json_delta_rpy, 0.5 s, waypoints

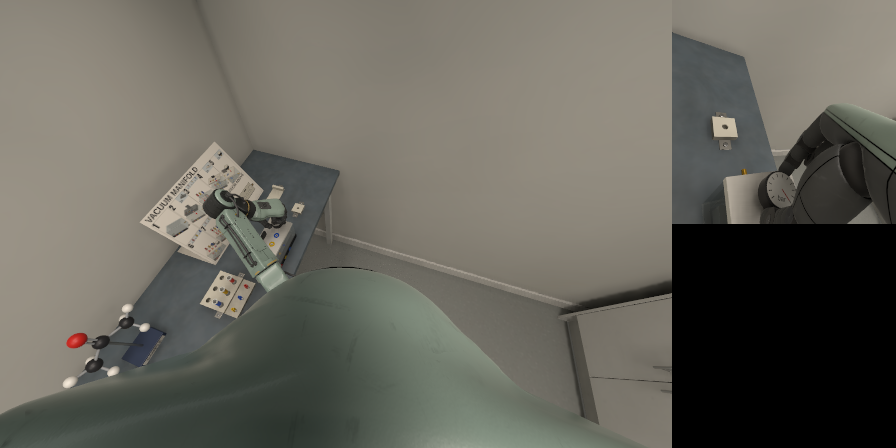R 540 279 1002, 1 -2 -100, 59 -81 2, 25, tips 19 25 149, 20 84 150, 8 54 76, -14 51 67. Base. Camera 98 6 1749, 52 5 -86, 9 -100 0

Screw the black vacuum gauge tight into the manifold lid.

{"arm": {"position": {"x": 0.8, "y": 0.9, "z": -0.7}, "rotation": {"roll": 0.4, "pitch": 0.2, "yaw": 37.4}, "grip": 0.28, "thumb": {"thumb_x": 0.1, "thumb_y": -3.6, "thumb_z": 0.0}, "index": {"index_x": 0.0, "index_y": 6.5, "index_z": -0.4}, "middle": {"middle_x": 0.0, "middle_y": -1.5, "middle_z": 7.6}, "ring": {"ring_x": 0.0, "ring_y": -2.1, "ring_z": 7.6}}, "base": {"forward": -0.1, "left": 0.0, "turn_left": 0.0}}
